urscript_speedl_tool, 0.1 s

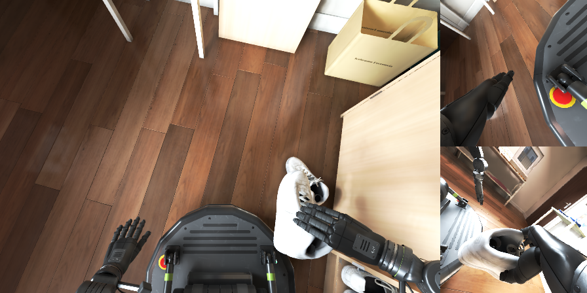R 241 526 -84, -28 94 21, -85 -35 39, 77, tips 16 3 125, 21 95 126, 4 96 125, -13 93 122, -28 94 107. L -285 703 -197, -12 94 -33, -1 -33 -94, 30, tips 55 -104 75, 27 -144 97, 5 -154 102, -18 -145 97, -40 -123 85. Base. Head 0 46. Camera 873, 0 97 24, 100 0 0

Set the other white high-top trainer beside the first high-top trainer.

speedl(in_tool([-0.130, -0.036, 0.183, -0.04, -0.02, -0.21]), a=5) # right
rq_move(88) # right
set_thumb([0.000, 0.000, 0.000]) # right
set_index([0.000, 0.000, 0.000]) # right
set_middle([0.000, 0.000, 0.000]) # right
set_ring([0.000, 0.000, 0.000]) # right
set_little([0.000, 0.000, 0.000]) # right
speedl(in_tool([0.000, 0.000, 0.000, 0.00, 0.00, 0.00]), a=5) # left
rq_move(175) # left
set_thumb([0.000, 0.000, 0.000]) # left
set_index([0.000, 0.000, 0.000]) # left
set_middle([0.000, 0.000, 0.000]) # left
set_ring([0.000, 0.000, 0.000]) # left
set_little([0.000, 0.000, 0.000]) # left
set_base([0.000, 0.000, 0.00])
set_head([0.00, 0.00])
